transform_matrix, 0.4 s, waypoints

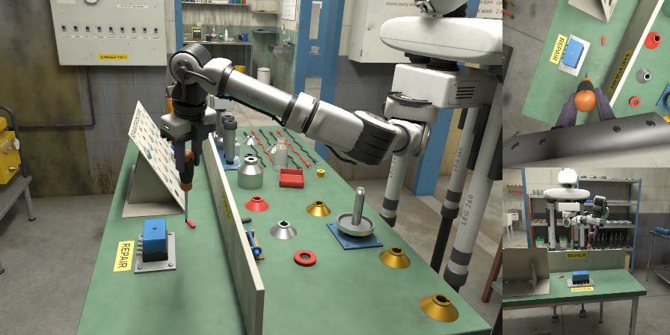R 838 32 286, 2 -22 -98, -87 -49 9, 31. Base. Camera 952 825 608, -29 -88 -38, -95 30 3
matrix: 0.499 -0.866 0.024 0.838 -0.843 -0.492 -0.217 0.032 0.200 0.088 -0.976 0.286; gripper: 0.031
base: 0.000 0.000 0.000

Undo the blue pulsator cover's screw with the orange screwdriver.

matrix: -0.323 -0.946 0.012 0.854 -0.938 0.319 -0.135 0.010 0.124 -0.055 -0.991 0.281; gripper: 0.027
